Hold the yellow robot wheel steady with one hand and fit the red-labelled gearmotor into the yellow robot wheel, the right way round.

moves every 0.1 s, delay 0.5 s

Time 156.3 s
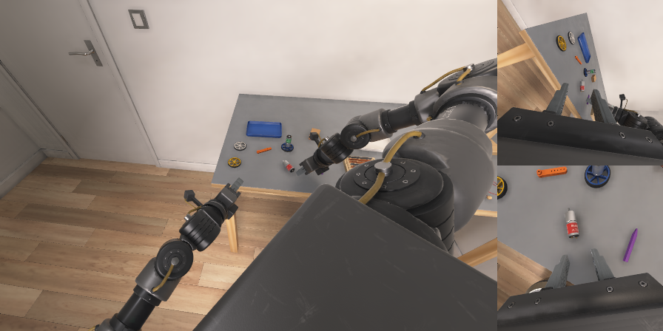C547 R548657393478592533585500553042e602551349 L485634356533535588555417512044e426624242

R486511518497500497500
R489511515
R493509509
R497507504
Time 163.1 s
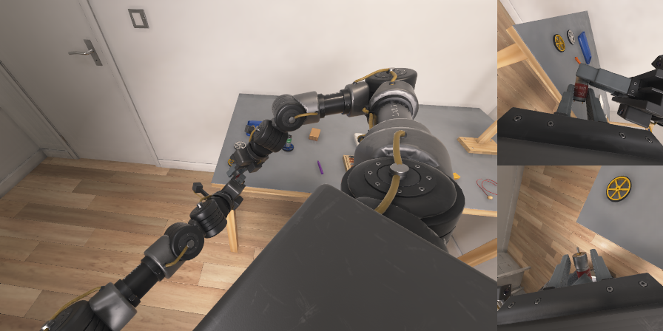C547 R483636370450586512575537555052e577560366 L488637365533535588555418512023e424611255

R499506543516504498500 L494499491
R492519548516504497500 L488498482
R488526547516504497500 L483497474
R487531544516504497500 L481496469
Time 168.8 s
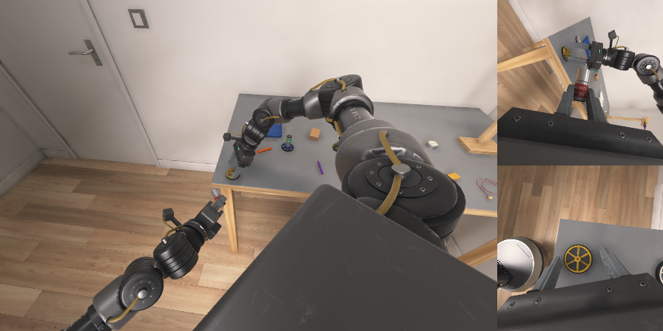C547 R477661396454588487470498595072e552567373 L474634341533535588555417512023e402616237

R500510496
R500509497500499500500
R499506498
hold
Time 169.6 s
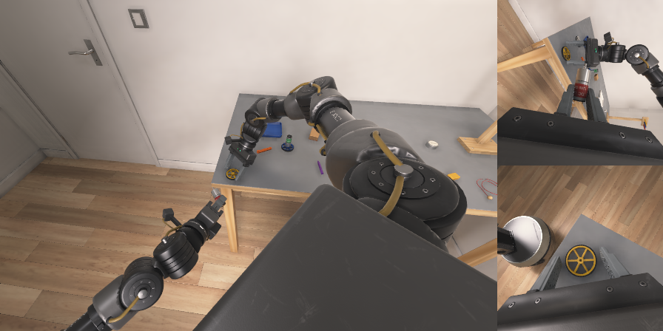C547 R477665394457584467439500579072e540570374 L474634341533535588555417512023e402616237

R500500500500500500460
R500500500500500500460
R500500500500500500460
R500500500500500500490
R500500500500500500490
R499494498500501500490 L499499500500500499500
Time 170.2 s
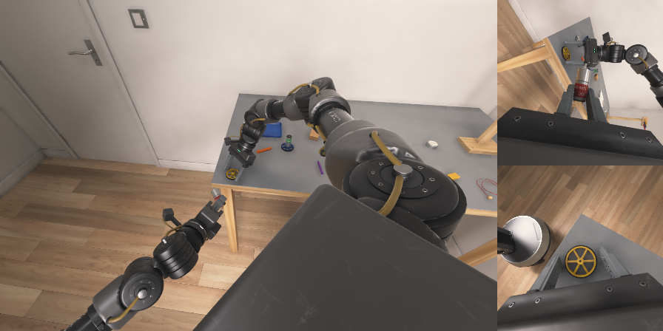C547 R477665394457584466439500579070e540570374 L474634341533535588555417512023e402616237

R498483496501501501500 L499498500499499498500
R497478494501501502500 L500496500498497494500
R496480492502503504500 L500493500496495489500
R495485491503505506500 L499493501494493486500
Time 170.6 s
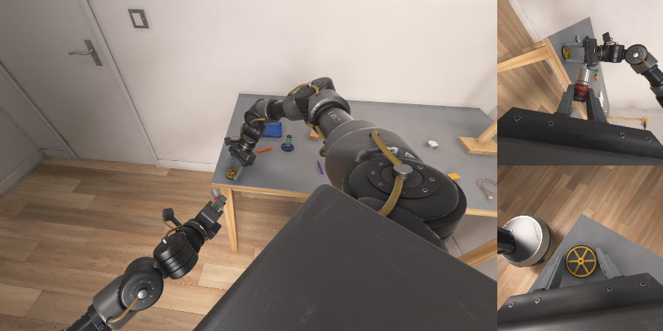C547 R477665394457584466439500579059e540570374 L474634341533535588555417512023e402616237

R495488490503505507500 L499493502494493484500
R495489490502505507500 L500493502494493484500
R494490490502505506500 L499493502494492484500
R494491488503505506500 L498493502494492485500
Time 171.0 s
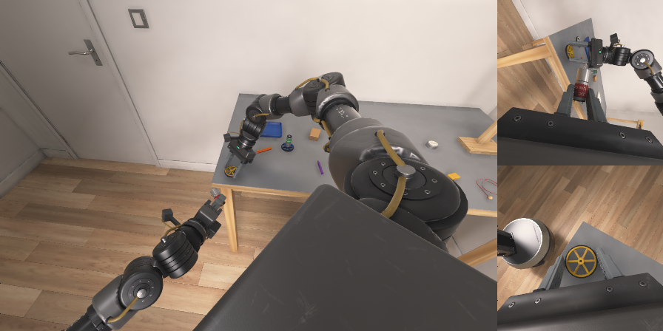C547 R475658392453583469441497581059e547566374 L474633342533535588547413517023e403617236

R494491487503505507500 L497493502494493485500
R493491488503504507500 L498492503494493484500
R493492487503504506500 L498492504494492484500
R493493486502505506500 L498493504494492484500
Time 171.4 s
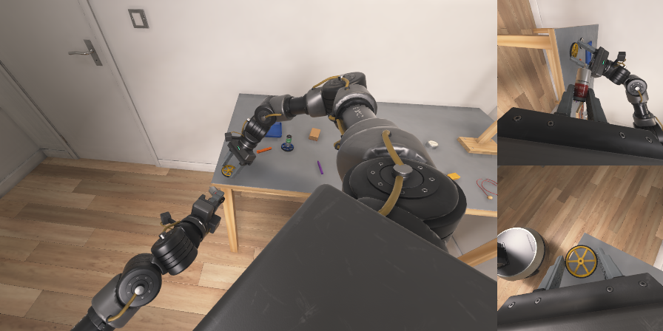C547 R473653387444579477448488585059e558566372 L473630343531536588522407530023e407621235

R493493486502505507500 L497493504495493485500
R493493486503505507500 L497494504495493485500
R493493486503505506500 L497494504495492484500
R493494486503504506500 L497495504494492484500
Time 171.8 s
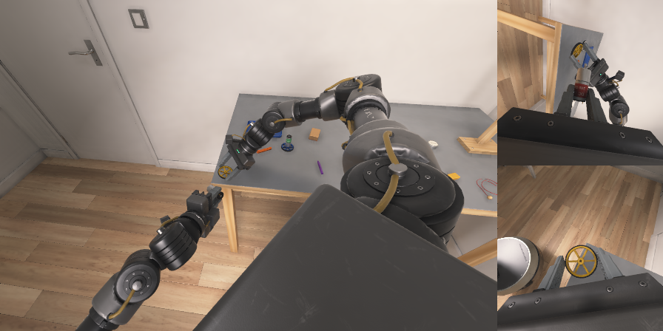C547 R470649382435574485456479587059e566566370 L472627344530537588495408540023e411623235

R493494486503504507500 L496495505494492484500
R494495486502505507500 L497496506495492484500
R494495486502505507500 L497497506495492485500
R493495486503505506500 L496498506495492485500
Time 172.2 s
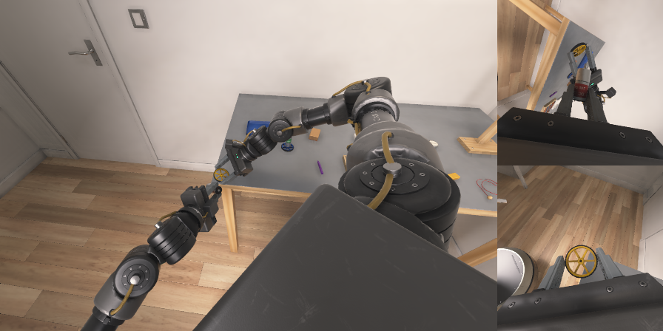C547 R467647376427568493465472589059e571567368 L471624346529537589469416545023e416626234

R493495486503505506500e501504499 L496499507495492484500
R493494485502504506500e499503500 L497502510496494486500
R492491482502502505500e498504500 L498506513497496490500e505497507
R493492483 L498509513498497495500e497494508
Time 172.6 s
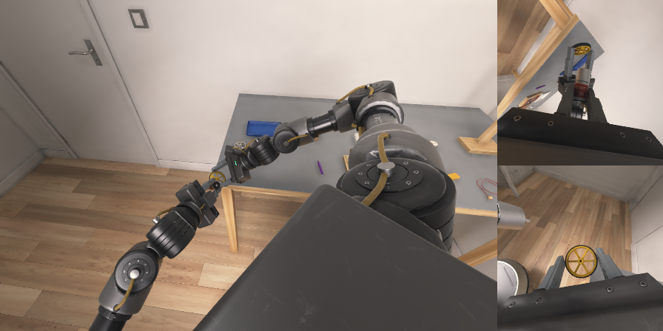C547 R464644370421561501474466590059e573569366 L470623348527538589445430546023e422628235

R495494488 L499509511e494493508
R497495492500500500500 L499507508e495495505
L500504504e498498503
L501502501e500499501
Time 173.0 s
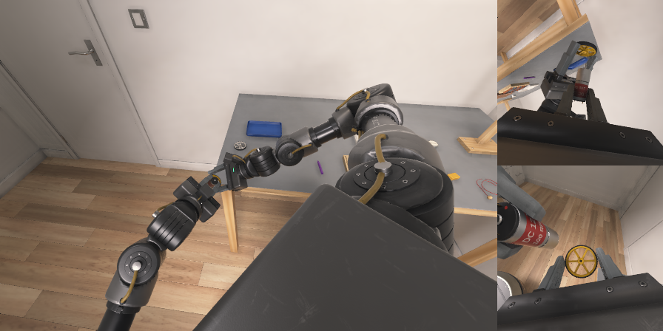C547 R461641363416554508483460590059e573571366 L468624353526538589428446544023e427628237

R500499499
hold
L500500500500500499500
R500500500
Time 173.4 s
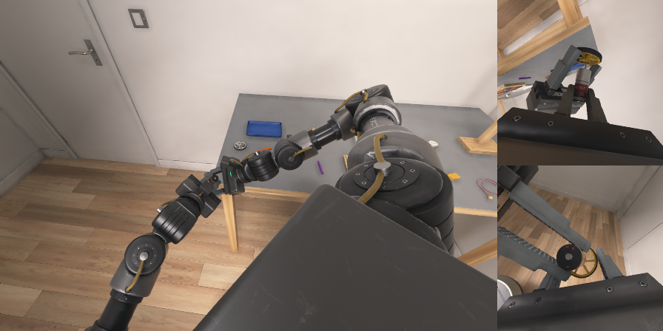C547 R460639359416554508483460590059e572571366 L468627357526538589427448544023e425626239

hold
hold
hold
L499500499
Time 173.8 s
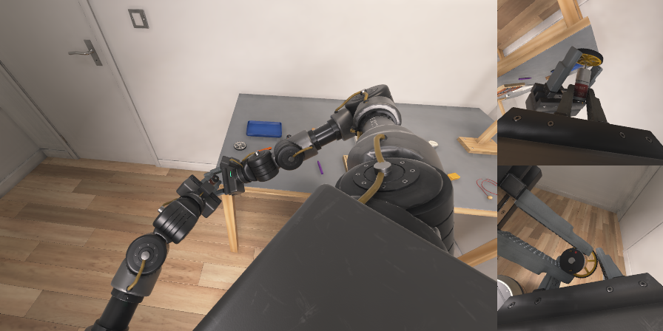C547 R460639359416554508483460590059e572571366 L468627357526538589427448544023e425626239

L499501499
L499501500
L499501501500501500500
L499501500
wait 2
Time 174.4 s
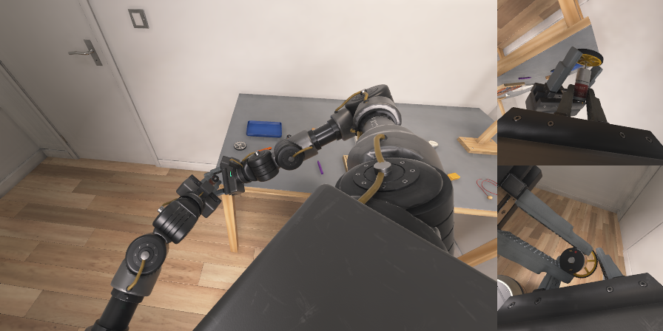C547 R460639359416554508483460590059e572571366 L468628357526538589427448544023e425626239

L500500500
L500501501
L499501501
L499502500
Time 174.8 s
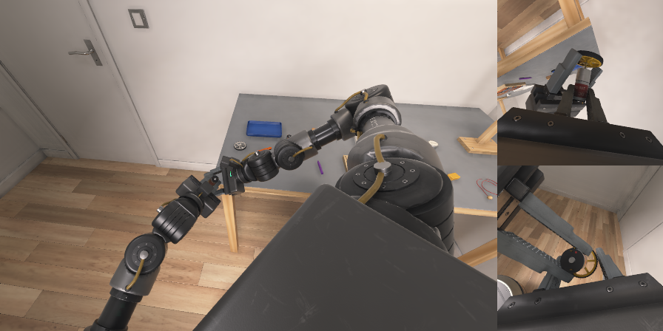C547 R460639359416554508483460590059e572571366 L468628357527538588427448545023e425626239

L498502500
hold
hold
hold
hold
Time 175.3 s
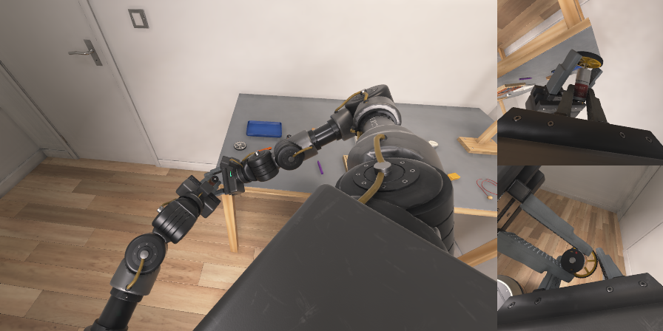C547 R460640359416554508483460590059e572571366 L468629357527538588427448545023e425626239

L499502501
L498504501
L497505501
L497506502
L496506502
L497505501
hold
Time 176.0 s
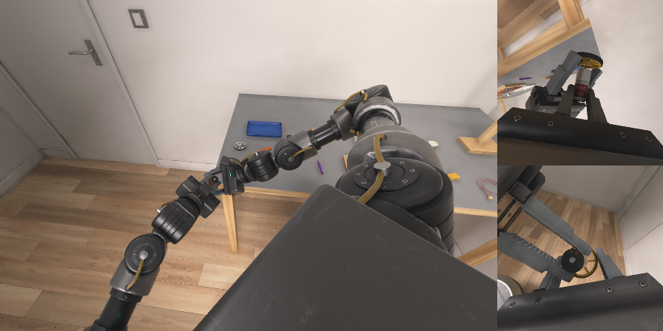C547 R460640360416554508483460590059e572571366 L468629358527538589427448545023e425626239

L498503501
L499501500
L500499499
L501498499
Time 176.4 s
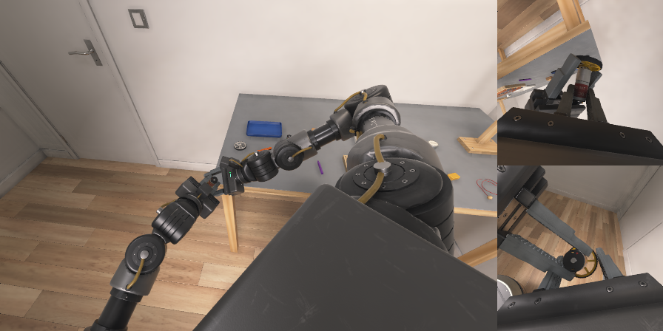C547 R459640360416554508483460590059e572571366 L467630358527538589427448545023e424626239

L501497499
hold
hold
hold
L500500500
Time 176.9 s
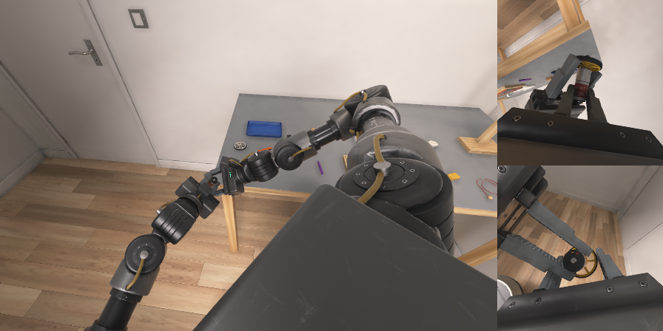C547 R460640359416554508483460590059e572571366 L467630358527538588427448545023e425626239

L500501500500500500510
L499501500
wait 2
L500499498
L497495489
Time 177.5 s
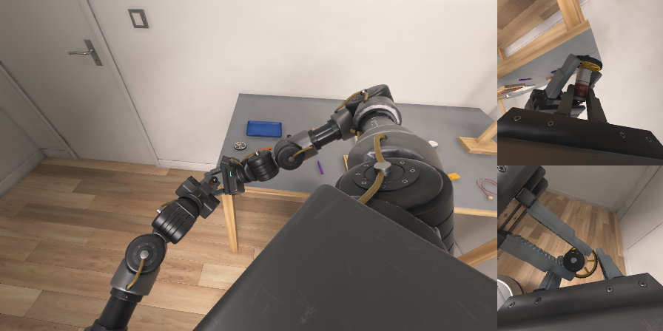C547 R460639359416554508483460590059e572571366 L467630358527538588427448545023e425626239

L494490479
R501500503498502499500 L491483470
R502501507496504497500 L489479466
R505503514493506494500 L490480471
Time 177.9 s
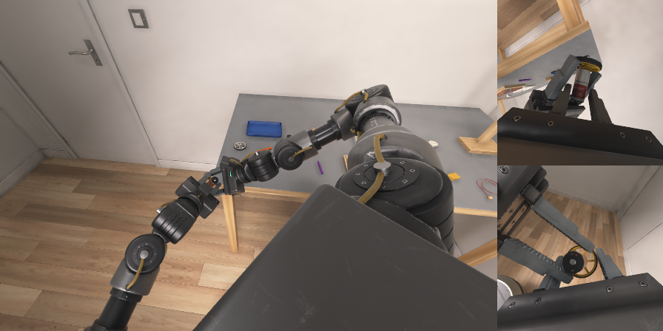C547 R460639359416554508483460590059e572571366 L467630358527538588427448545033e424626239

R508505522490508491500 L493484480
R512507530489509490500 L496488486
R514510535489510490500 L497490490
R515512537490510490500 L498493493
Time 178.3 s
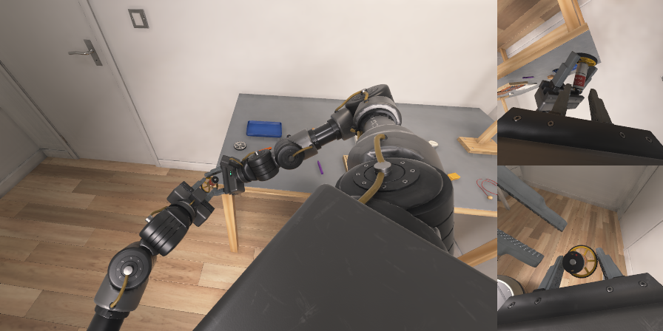C547 R460640361417555509485463592059e572571366 L463623346527538589427448544033e419629232

R515513538490510490500 L498495495
R515516539491511491500
R516519540491512491500
R515522538492512491500
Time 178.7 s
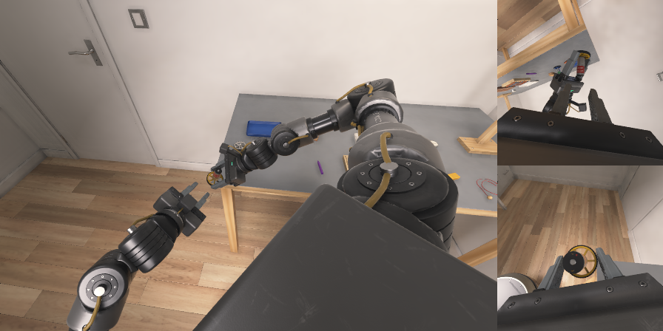C547 R465643373427568509494480598059e572567367 L461618339527538588427448544033e416629229

R514524534494510491500
R511525526496506494500 L500499500
R507524517
R504519510
